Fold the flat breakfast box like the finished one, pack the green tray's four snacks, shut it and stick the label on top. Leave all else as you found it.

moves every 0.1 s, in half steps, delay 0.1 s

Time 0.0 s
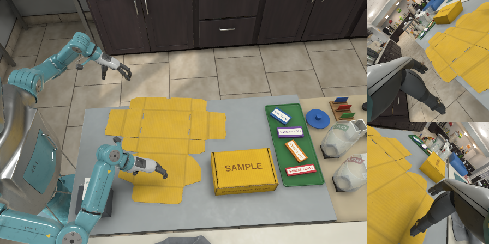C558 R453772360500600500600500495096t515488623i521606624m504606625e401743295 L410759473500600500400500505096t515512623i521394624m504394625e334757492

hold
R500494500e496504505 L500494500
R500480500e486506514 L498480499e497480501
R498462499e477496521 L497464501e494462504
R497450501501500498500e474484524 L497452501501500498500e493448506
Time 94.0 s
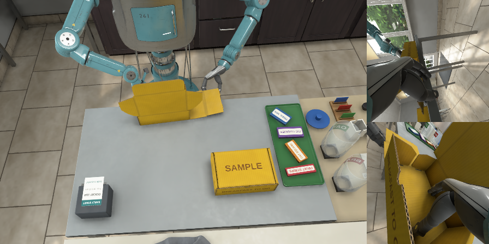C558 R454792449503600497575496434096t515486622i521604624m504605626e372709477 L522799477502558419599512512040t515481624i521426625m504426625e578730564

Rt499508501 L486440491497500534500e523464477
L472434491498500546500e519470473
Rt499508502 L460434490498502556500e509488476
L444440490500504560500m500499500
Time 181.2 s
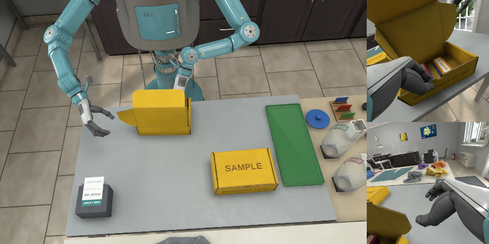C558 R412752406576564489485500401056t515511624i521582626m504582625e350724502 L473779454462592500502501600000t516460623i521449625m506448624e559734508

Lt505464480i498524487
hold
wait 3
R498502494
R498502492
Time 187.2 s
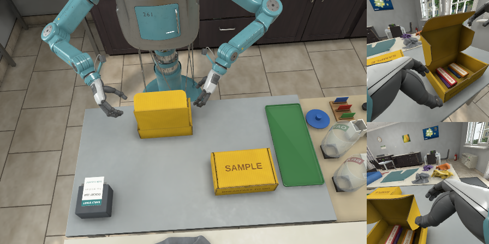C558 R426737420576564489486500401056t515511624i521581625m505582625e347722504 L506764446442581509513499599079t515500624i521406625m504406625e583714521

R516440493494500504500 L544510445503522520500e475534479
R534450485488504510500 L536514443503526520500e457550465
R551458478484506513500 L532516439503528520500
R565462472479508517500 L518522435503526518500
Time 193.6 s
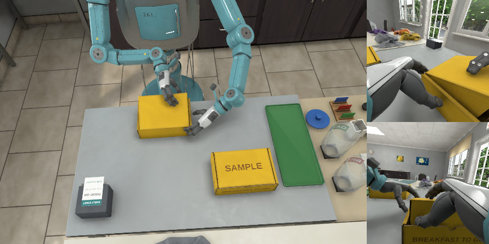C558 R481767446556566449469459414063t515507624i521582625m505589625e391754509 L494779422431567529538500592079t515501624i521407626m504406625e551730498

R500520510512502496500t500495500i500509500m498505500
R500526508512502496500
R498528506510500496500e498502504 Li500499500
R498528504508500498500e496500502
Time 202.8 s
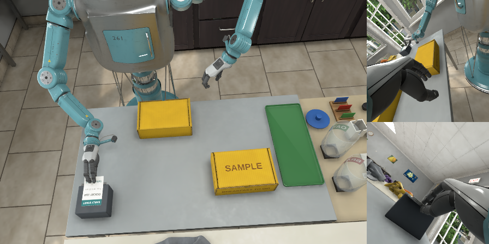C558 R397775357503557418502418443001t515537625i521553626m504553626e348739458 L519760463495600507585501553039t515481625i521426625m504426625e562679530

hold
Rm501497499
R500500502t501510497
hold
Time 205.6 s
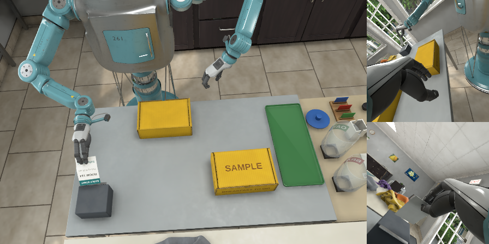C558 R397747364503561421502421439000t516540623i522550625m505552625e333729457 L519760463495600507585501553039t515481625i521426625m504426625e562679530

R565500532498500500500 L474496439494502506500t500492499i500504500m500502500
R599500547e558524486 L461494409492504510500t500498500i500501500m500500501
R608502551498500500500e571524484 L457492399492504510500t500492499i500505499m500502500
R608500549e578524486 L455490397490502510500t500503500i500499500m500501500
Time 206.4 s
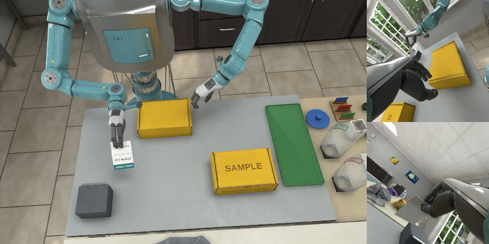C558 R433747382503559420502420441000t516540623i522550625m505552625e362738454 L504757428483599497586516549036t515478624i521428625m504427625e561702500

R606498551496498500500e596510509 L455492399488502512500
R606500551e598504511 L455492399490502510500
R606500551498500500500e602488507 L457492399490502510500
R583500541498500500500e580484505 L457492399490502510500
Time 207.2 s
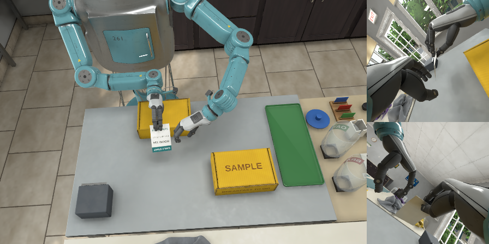C558 R464747397503557418502418443000t516540623i522550625m505552625e388737456 L487754389469594486584534542036t515479624i521428625m504427625e543715471

hold
R500500500
hold
Rt503509497m500495498
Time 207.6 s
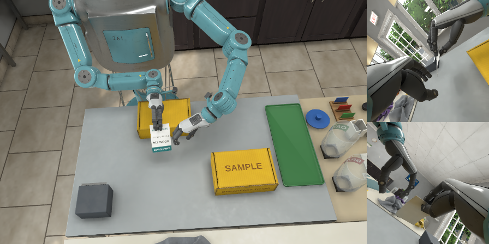C558 R464746397504557418502418443000t516540623i522550625m505552625e388737456 L486754387469594485584535542036t515479624i521428625m504427625e542715470

hold
L502502502
hold
hold
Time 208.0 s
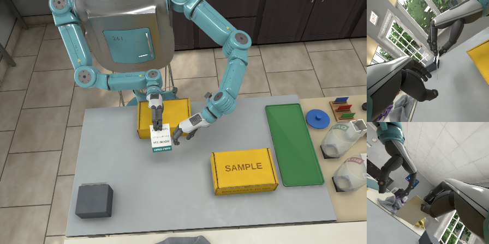C558 R464746397504557418502418443000t516540623i522550625m504552625e388737456 L487754388469594485584534542036t515479624i521428625m504427625e543715471

hold
B496501500
B484501500
L500498502 B468501501
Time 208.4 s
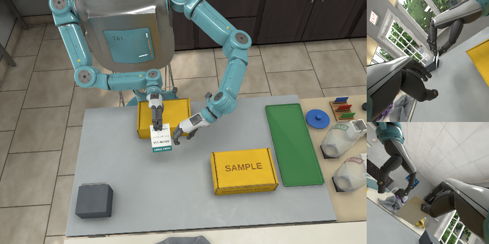C558 R464747399504557418502418443000t516540623i522550625m504552625e388737459 L487754389469594485584534542036t515479624i521428625m504427625e543715473

B455502502
B448502502
B449502502
B456502501
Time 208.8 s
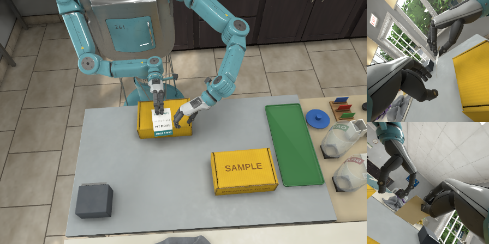C558 R465746421504557418503418443000t516540623i522550625m504552625e388737480 L488754412469594484584535543036t515479624i521428625m504427625e543715495

B468502501
B484501500
hold
hold
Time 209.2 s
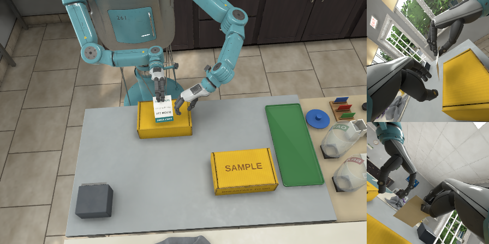C558 R465746431504557418503418443000t516540623i522550625m504552625e388737489 L488753422469594484584535543036t515479624i521428625m504427625e543715504

hold
hold
hold
hold
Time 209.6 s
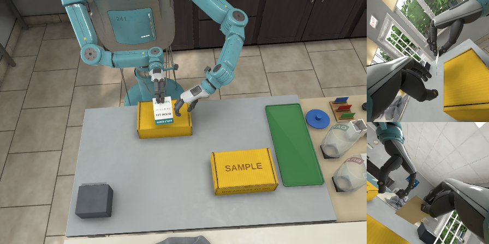C558 R465746429504557418503418443000t516540623i522550625m504552625e388737488 L488754420469594484584535543036t515479624i521428625m504427625e543715503

R500526504
R500550512500502500500
R499554526
R499544536 L496502500
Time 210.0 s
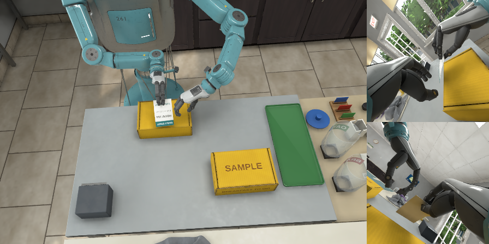C558 R465753431503557418502418443000t516540623i522550625m504552625e389739490 L488754420469594484584535543036t515479624i521428625m504427625e543715504

R499538538 L480510499
R499536534 L462522499
R499536530 L452528498500502500500
R501536524e503524528 L452528498
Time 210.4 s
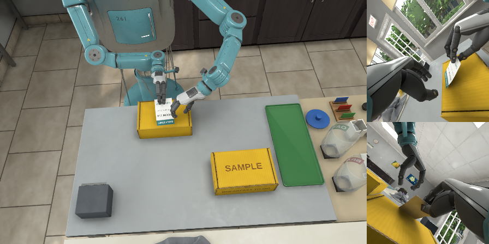C558 R464761439503557418502418443000t516540623i522550625m504552625e389744495 L483757420469594485584534543036t515479624i521428625m504427625e542716503

R501536520 L452526498
R499534516 L454524498500502500500
R500522510 L472518499
L490508500
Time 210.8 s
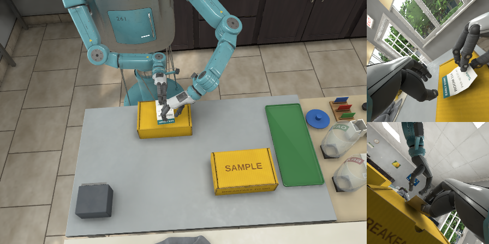C558 R464768443503557418502418443000t516540623i522550625m504552625e390748500 L473762420469594485584534541036t515479624i521428625m504427625e537720500

hold
hold
hold
hold
hold
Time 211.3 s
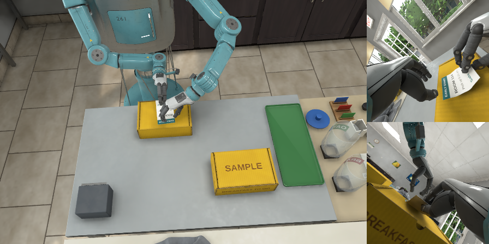C558 R464769443503557418502418443000t516540623i522550625m504552625e390748500 L472763420469594485584534541036t515479624i521428625m504427625e536720499

hold
L500500498
hold
hold
hold
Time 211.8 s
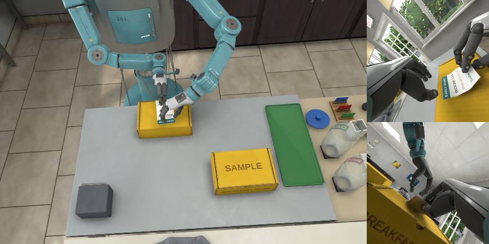C558 R464768443503557418502418443000t516540623i522550625m504552625e390748500 L473763419469594485584534541036t515479624i521428625m504427625e536720499

L468514499
L442528498
L442536498
L462534499e478510489
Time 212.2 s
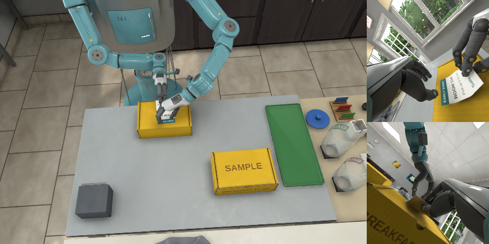C558 R464768443503557418502418443000t516540623i522550625m504552625e390748500 L467765419469594485584534541036t515479624i521428625m504427625e533722498

L482534499
Rt502507497i498493497m500497498 L494530500
Rt501503499i499498499m500499499 L498522500
Rt500499500i500501500m500501500 L500520502t499502501
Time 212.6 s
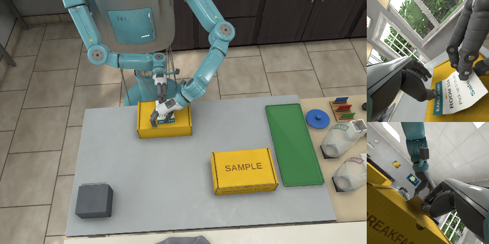C558 R464768443503557418502418443000t516539623i522550625m504551625e390748500 L462771419469594485584535541034t516477624i521428625m504427625e530724496

Rt500499500i501501500m500502500
R500500498t500498500i501502500m500502500 Lt498505501
Rt500498500i500502500m500503500
Rt500494500i500507500m500508500 Lt498507502
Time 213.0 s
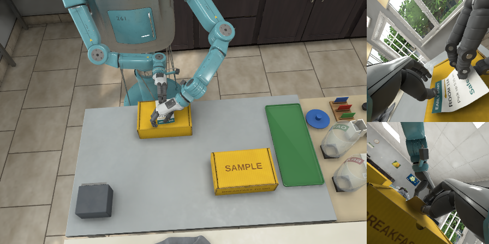C558 R464768443503557418502418443000t516538623i522552625m504553625e390748500 L462771419469594485584534541032t516475623i521428625m504427625e530724496

Rt500491500i500510500m500508500
Rt500491501i499508500m500506501 Lt498508502
Rt499492501
Lt498509501
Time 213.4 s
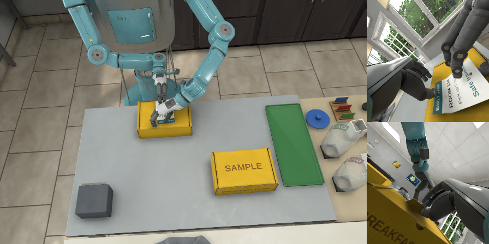C558 R464768443503557418502418443017t516529624i522560625m504561625e390748500 L462771419469594485584534541033t516476624i521428625m504427625e530724496

hold
R500500500t499496500i500504500m500503500 Lt498510501
R500498510 Lt497510501
R499498522502500500500m500503500e495514516 Lt497511501
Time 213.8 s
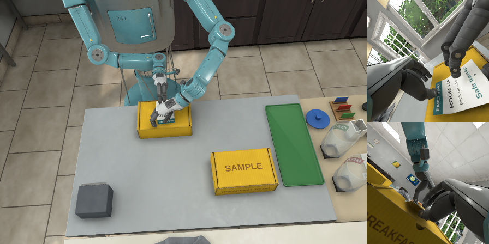C558 R464768443503557418502418443023t516524625i521563625m504563625e390748500 L462771419469594485584534541033t516476624i521428625m504427625e530724496

R499496534502496500500e487520524
R498494540504490500500t499495499i500504500m500504500e473520515 L500522502500500500500t494510501
R488488550512474502500t499491499i500507500m500507500e434514495 Lt491510501
R468484553518458505500t500495500e391506478 L502518500t490510501
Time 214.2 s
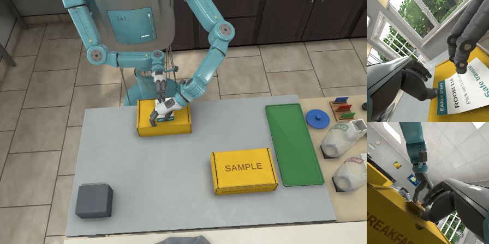C558 R464768448506558419504418442029t515522624i521566625m504566625e387751503 L461771419469594486584534542035t520478624i521428625m504427625e530724496

R436482546526446507500t501501500e349486468 L504506498
R410480539530444511500t501504500e325462463 L504494500t490511501
R395478524531444515500e319428463 L503492518t491510500
R392478508531446519500e327398465 L498496540
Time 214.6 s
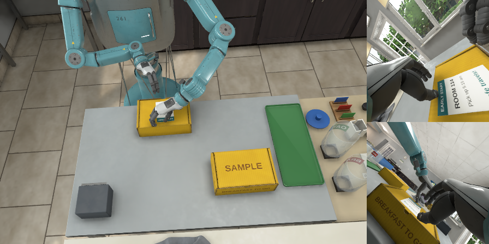C558 R453764459528571435529430435038t515519624i521572625m504572625e359749497 L461770419470594486584533542039t513482625i521428625m504427625e530723496

R390476490529450523500e341368474 L496504544t499501499
R391478476527454525500e362348485 L497510534t505494500
R395480470527458525500 L497516518t506492500
R403482470527460523500 L500522508t507492500
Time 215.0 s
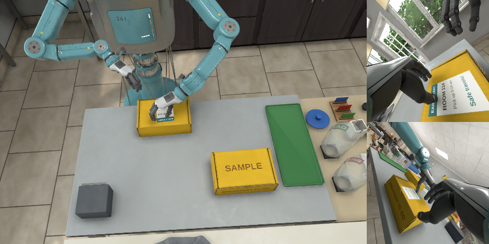C558 R431761459533587463563450440037t515521624i521572625m504572625e326724491 L461770427469594485584534541043t509485624i521428625m504427625e536723500

R429482475519470515500 L498524504t507495500
R463486483 Lt507497500
L496512502
L496494502t506502501
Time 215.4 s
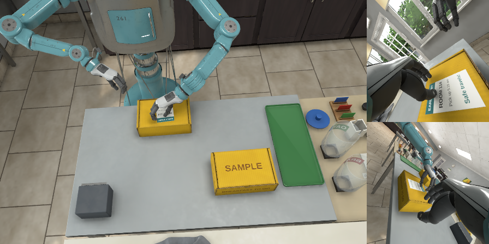C558 R416757455529594481579465450037t515521624i521572625m504572625e315702492 L461771427470594485584534542032t513475623i521428625m504427625e536723501

L495486516t505504501
L495490538t502504501
L496506544t498502500
L497524528t497501500
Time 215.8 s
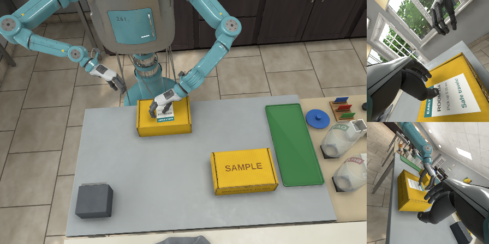C558 R416758455529594481579465449037t515521624i521572625m504572625e315701492 L460770431470594485584534541035t519477624i521428625m504427625e538723503

L498526510t497501500
hold
R500502498 L500508502t498504501
L500492502t498506501
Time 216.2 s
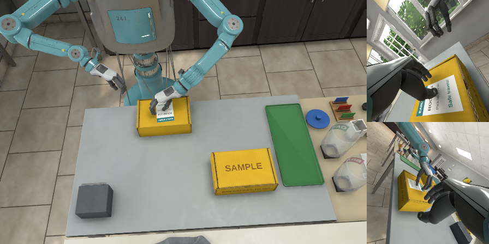C558 R416758455529594481579465449037t515521624i521572625m504572625e315701492 L460771435469594485584534542031t516474623i521428625m504427625e540723505

L498486512t499507501
L497490534e519486515
L496506540t501500500e519492517
L497522526e508504512
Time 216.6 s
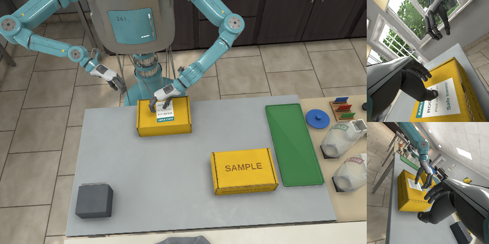C558 R416758455529594481579465449037t515521624i521572625m504572625e315701492 L459770439469594485584534541037t515480624i521428625m504427625e543721507

L498526510
hold
L498508502
L498488502
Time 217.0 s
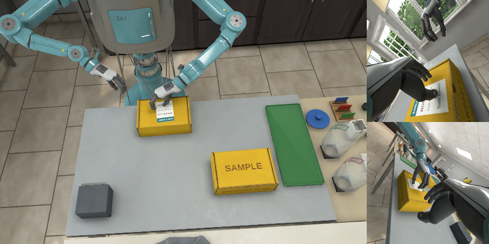C558 R416758455529594481579465449037t515521624i521572625m504572625e315701492 L460771441470594485584534542034t514477624i521428625m504427625e543721508

L506466502
L524446501500498500500
L550450506502498498500
L576464509502498494500
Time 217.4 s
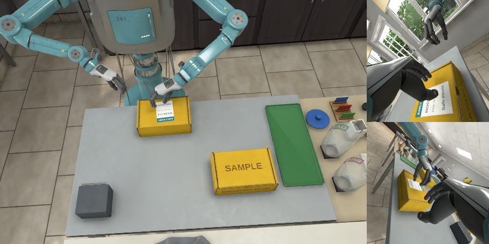C558 R416758455529594481579465449037t515521624i521572625m504572625e315701492 L463764442470594485584533542036t515479624i521428625m504427625e547717510

L594478512504496492500
L602482514504496492500
L604484514504496492500e536464547
L604484512504496492500e532464547
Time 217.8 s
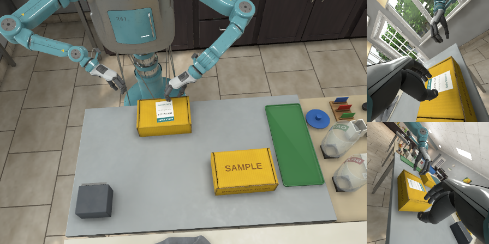C558 R416758455529594481579465449037t515521624i521572625m504572625e315701492 L480759444475596487585529545036t515479624i521428625m504427625e554712518

L602484512504496492500e526468543
L602484512504496492500e522470543
L580488511504496494500
L540492506
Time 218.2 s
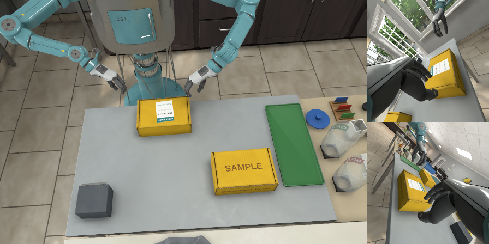C558 R416758455529594481579465449037t515521624i521572625m504572625e315701492 L501756447480597489585523548036t515479624i521428625m504427625e559705527

hold
hold
hold
L500502500
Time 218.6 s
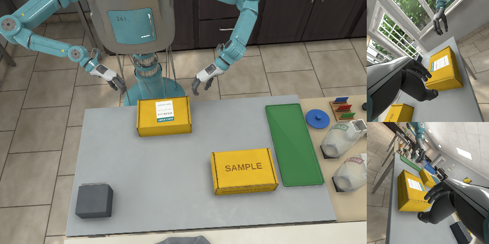C558 R416758455529594481579465449037t515521624i521572625m504572625e315701492 L507755448482598490584521549036t515479624i521428625m504427625e560704529

hold
hold
hold
hold
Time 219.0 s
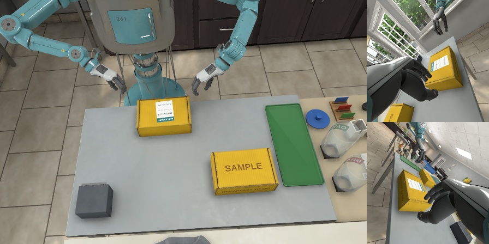C558 R416758455529594481579465449037t515521624i521572625m504572625e315701492 L507755448482598490585521549036t515479624i521428625m504427625e560704529

hold
hold
hold
hold
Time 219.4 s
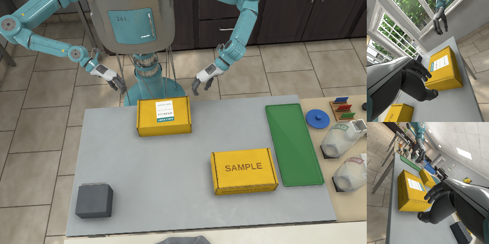C558 R416758455529594481579465449037t515521624i521572625m504572625e315701492 L507755448482598490585521549036t515479624i521428625m504427625e560704529

done
